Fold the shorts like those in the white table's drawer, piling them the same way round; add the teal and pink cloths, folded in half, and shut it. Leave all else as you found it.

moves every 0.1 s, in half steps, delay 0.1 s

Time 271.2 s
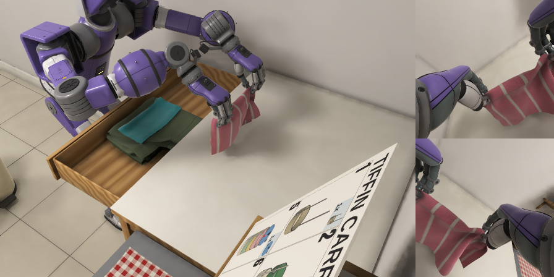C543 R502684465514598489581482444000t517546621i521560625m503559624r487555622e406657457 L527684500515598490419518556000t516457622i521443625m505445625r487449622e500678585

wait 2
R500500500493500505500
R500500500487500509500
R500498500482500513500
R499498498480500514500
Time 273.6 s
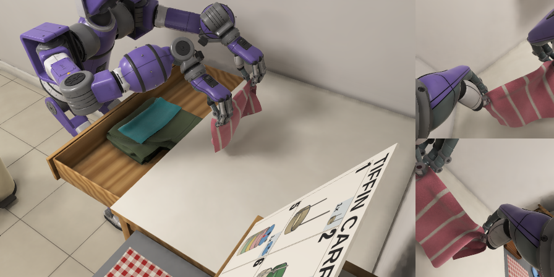C543 R501684464506597478582483446000t517546621i521560625m503559624r487555622e410654459 L527676500517598493420518557000t516457622i521443625m505445625r487449622e500673583

R500500500520500486500 L497464495510500493500
R500500500520500486500 L495464493511500492500e495460482
R501502502520500486500 L494462492511500492500
R500500500520500486500 L493462490511500492500
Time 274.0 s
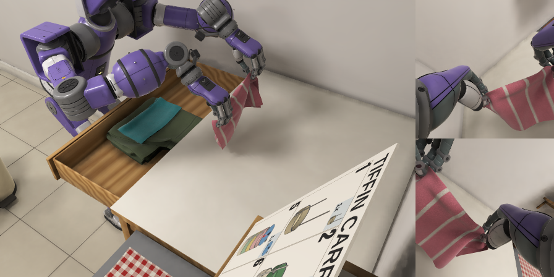C543 R502684465516598492581483443000t517546621i521560625m503559624r487555622e405656457 L526669499522598501421517558000t516457622i521443625m505445625r487449622e499666579

R500502500518500487500 L492464489511500492500
R500500500516500489500 L491464487510500493500
R500502500510500493500 L493476490507500495500
R500500500505500497500
